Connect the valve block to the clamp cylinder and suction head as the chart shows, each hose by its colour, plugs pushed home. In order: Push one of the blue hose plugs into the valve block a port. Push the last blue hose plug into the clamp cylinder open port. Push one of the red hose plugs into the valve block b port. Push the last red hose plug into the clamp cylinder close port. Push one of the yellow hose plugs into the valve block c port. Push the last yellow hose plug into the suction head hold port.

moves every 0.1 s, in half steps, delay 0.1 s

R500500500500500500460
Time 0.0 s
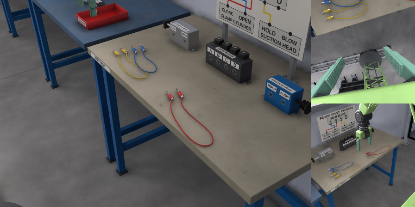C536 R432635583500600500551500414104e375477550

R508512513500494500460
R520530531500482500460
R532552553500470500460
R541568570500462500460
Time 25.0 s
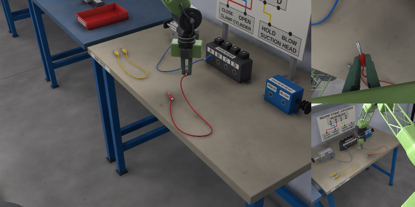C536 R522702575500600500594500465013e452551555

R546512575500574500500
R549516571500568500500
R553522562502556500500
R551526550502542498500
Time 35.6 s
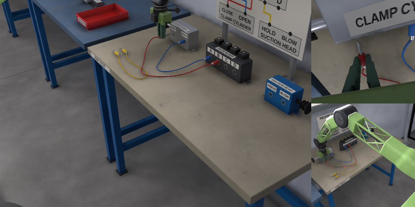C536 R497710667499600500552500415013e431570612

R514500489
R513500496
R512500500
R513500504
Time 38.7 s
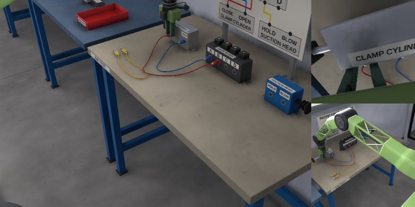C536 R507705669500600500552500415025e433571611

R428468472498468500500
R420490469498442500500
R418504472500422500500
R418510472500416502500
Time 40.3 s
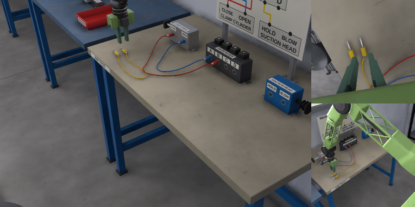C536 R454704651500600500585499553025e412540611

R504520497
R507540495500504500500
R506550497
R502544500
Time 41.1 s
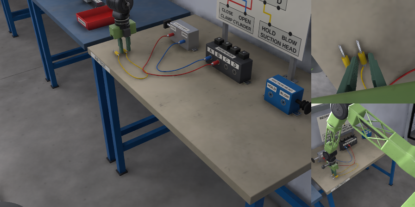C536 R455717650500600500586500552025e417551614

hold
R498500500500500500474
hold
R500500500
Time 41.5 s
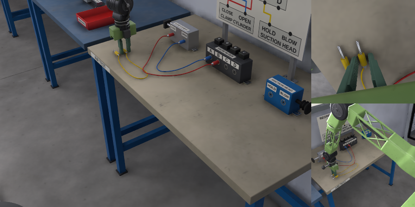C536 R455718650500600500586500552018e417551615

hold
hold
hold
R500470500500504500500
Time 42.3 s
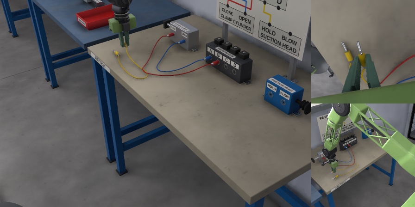C536 R458706647501600500591499542013e416541607

R585480428500544500500
R594496421500548500500
R596500420500548500500
R593500419500548500500
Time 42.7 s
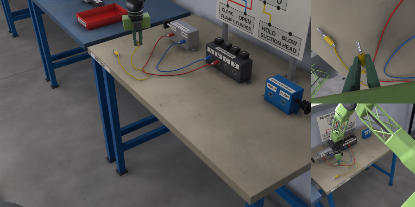C536 R476702631500600500600500509013e428541593

R596502420498548498500
R596502420498548498500
R594500421500548500500
R594500421500548500500
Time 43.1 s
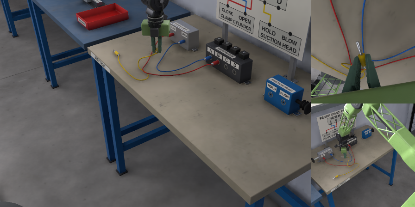C536 R497702614500600500596500472013e439546579

R594502421500546498500
R594504421500546498500
R594502423500548498500
R597506426500548500500
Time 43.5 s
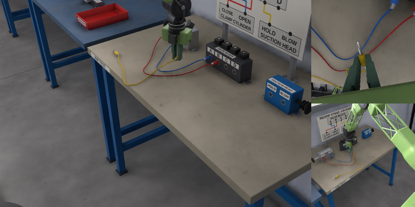C536 R517702596500600500580500440013e449552566

R600510434500546500500
R598518456500540498500
R591528484500530498500
R568530508500518498500
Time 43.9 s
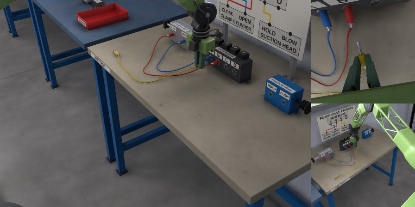C536 R539705584499600500557500418013e459566558

R544526517
R519512515
R505504507500500500500
hold
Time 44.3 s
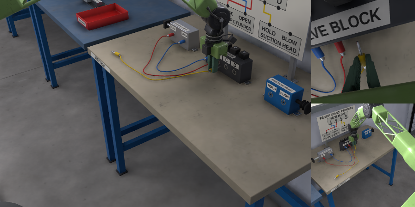C536 R547710586500600500552500415013e461574559

R500500500
hold
R507500495
R516500489
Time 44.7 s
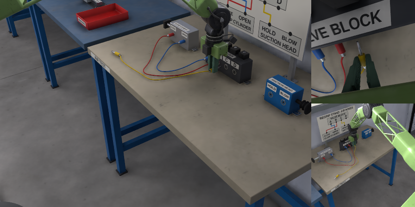C536 R547710586500600500552500415013e462574559

R519502491
R513502496
R511500502
R511500504
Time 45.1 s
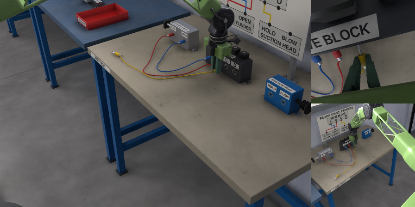C536 R550710585500600500552500415013e463577558

R514500508
R518500511
R520500513
R520500513
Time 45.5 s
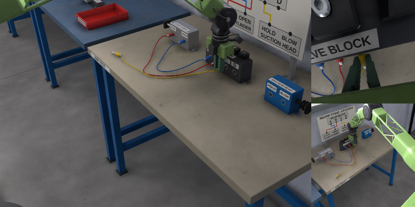C536 R554710586499600500552500415013e464580558

R523502514
R523500514
R525502514502502498500
R520502511
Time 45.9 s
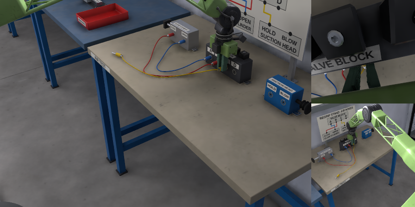C536 R557709589499600500552500415013e465585559

hold
R514502508
hold
hold
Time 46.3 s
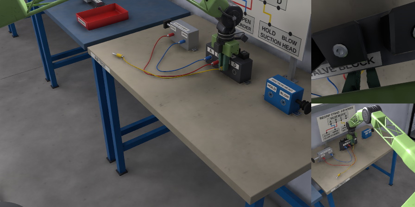C536 R558710589498600500552501414013e465586560

R504502501
R498502498
R495500497
R495500497
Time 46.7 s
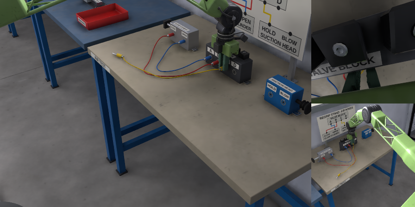C536 R558710589500600500551500414013e465584559

hold
hold
R500500500500500500500
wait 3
R500500498500500500512
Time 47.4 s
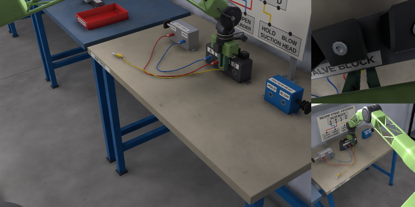C536 R558710589500600501551500414013e465584559

hold
hold
hold
R498490498
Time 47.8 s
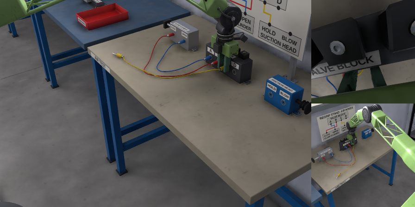C536 R558710589500600501551500414025e465584559

R491466495498500500500
R475446498498498500500
R451446511500492500500
R428462527500480502500
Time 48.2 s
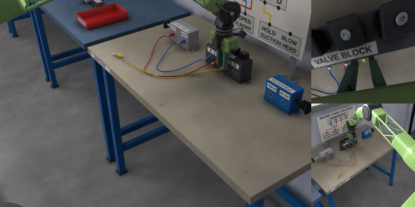C536 R554702588500600500553500415025e461572559

R408482543500462502500
R397498551500448500500
R391504552500440500500
R391506552498438500500
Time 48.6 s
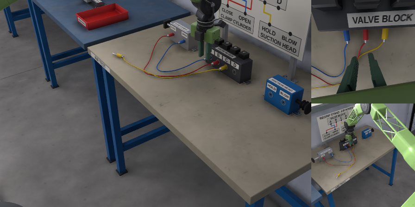C536 R533699598501600500576500435025e451557568

R391508552498440502500
R391508552500440502500
R393504551500438502500
R392506554500438500500
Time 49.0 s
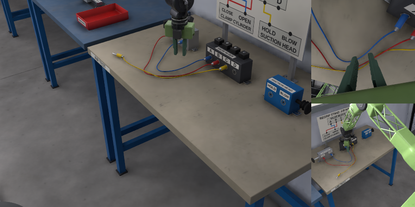C536 R510700609500600500597500477025e441548578

R392508554500440500500
R393506551500440502500
R393506551500440502500
R392506554498440500500
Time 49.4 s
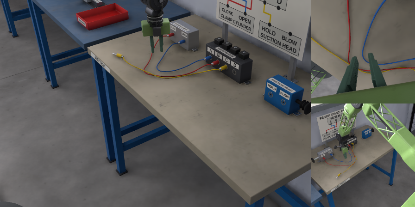C536 R486702621500600500597500524025e431541589

R392506554498438500500
R395508551500440502500
R399506548500444502500
R408504545500452500500
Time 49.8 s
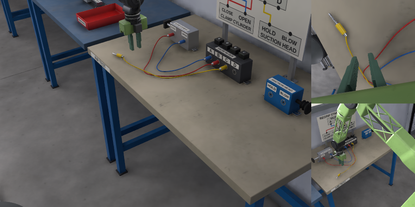C536 R463703633500600500577500564025e419537601

R429504535500466500500
R455504520500480502500
R479502510
hold
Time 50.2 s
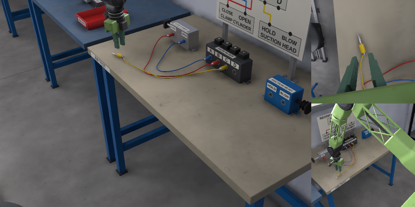C536 R449704639500600500560500580025e413536606

hold
R500524500
R500546500500502500500
R500552502
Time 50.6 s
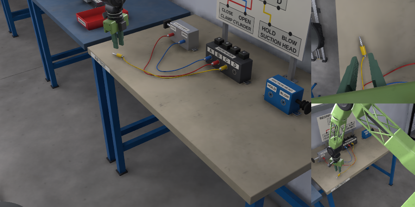C536 R449707639500600500560500580025e415540608

R500542502
R500536500
R502530502
R500516500
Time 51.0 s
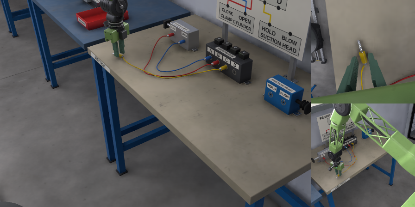C536 R449717640500600500561500579025e418547611

hold
hold
R500500500500500500474
hold
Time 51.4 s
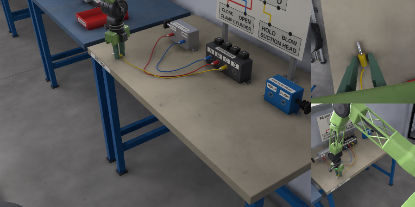C536 R449718640500600500561500579025e418547611

hold
hold
hold
hold
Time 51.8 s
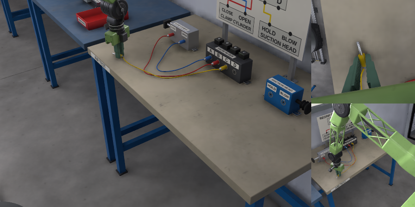C536 R449718640500600500561500579013e418547611

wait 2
R500472500500504500500
R504444497500510500500
R520430484500522500500
R543438470500534500500
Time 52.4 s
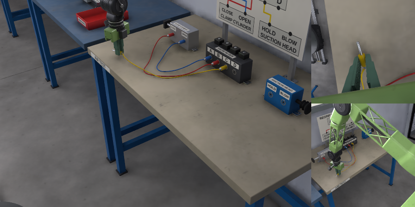C536 R450710639500600500565500576013e416539607

R571458453500544500500
R589478440500550500500
R598496434500554500500
R598500432500554500500
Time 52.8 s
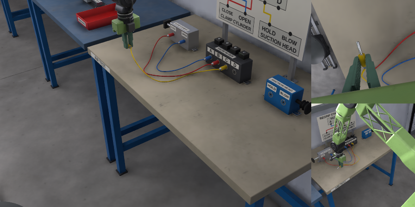C536 R466702628500600500587500549013e424537594

R598500432500554500500
R598502432500554500500
R598502434500554500500
R598502434498554498500
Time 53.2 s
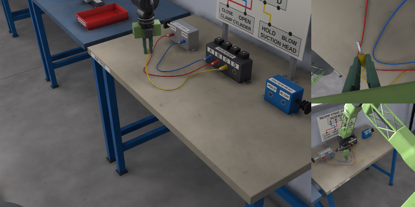C536 R488702613500600500600500509013e436542581

R598502432498554498500
R598500432500554498500
R600500432500554500500
R598502434500554500500
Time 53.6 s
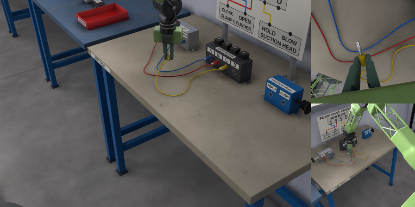C536 R509702598500600500595500468013e446549568

R598502434500554498500
R596500432500554498500
R596502434500552500500
R589504440500548500500
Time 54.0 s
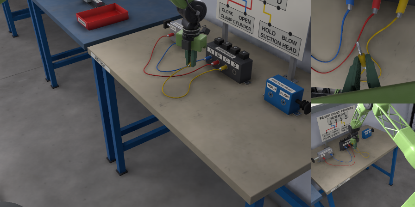C536 R530703583499600500574500433013e455558557

R569502453500538498500
R547500465500528498500
R526500483500514498500
hold
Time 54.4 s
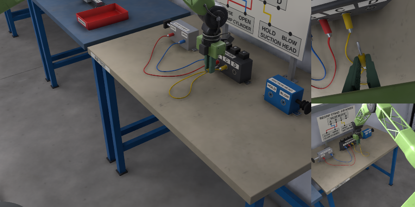C536 R544703574499600500554500416013e460564551

hold
R500498500500500500500
B500499500
R500500500 B500493500
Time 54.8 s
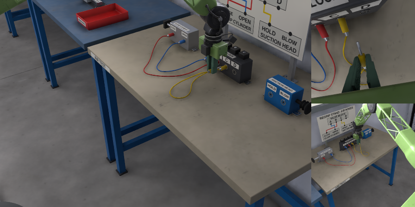C536 R544703573500600500554500416013e460564551

B500481499
B500467498
B501455498
B501448498
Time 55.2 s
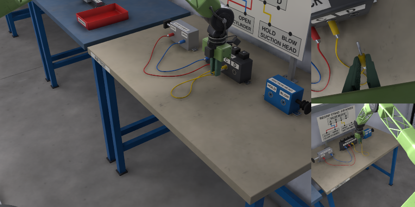C536 R550703564500600500553500415013e467564539

B500444498
B501444497
B502448497
B501455498
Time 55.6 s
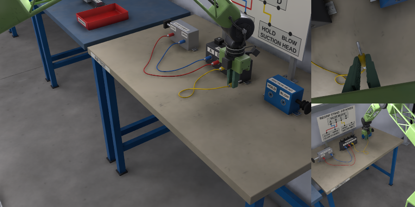C536 R563703541500600500553500415013e480564517

B500465499
B500478499
B501492499
hold
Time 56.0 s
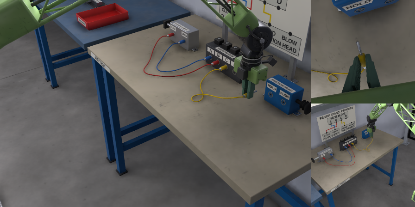C536 R570703528500600500552500415013e486564507

hold
hold
hold
hold
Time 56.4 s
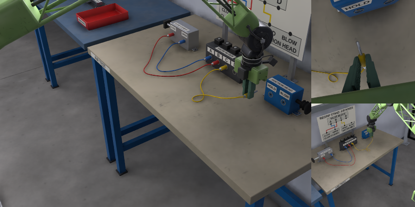C536 R570703529500600500552500415013e485564508

hold
R518516511
R536530522
R541536523
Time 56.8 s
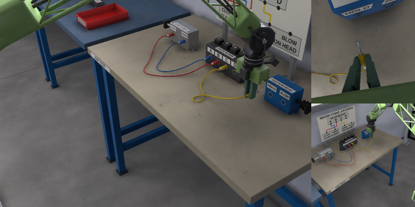C536 R574706531499600500552500415013e488570509

R534524518
R518512509
R507508503
hold
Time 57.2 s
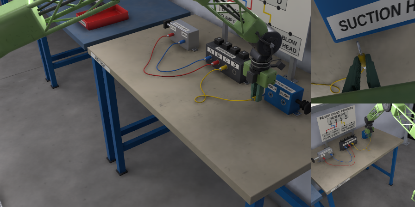C536 R579710534500600500552500415013e490577510

hold
R510500496
R517498491500502500500
R519500491
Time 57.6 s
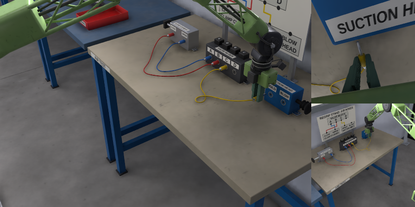C536 R580710533500600500552500414013e490578510

R515500495
R513500502
R513500506
R514500508
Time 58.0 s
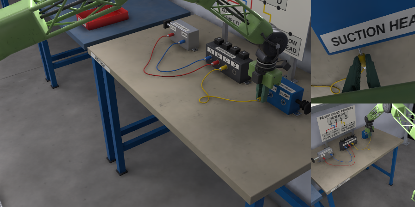C536 R584710533500600500552500414013e491581509

R516502509
R520500513
R520500513
R523500514
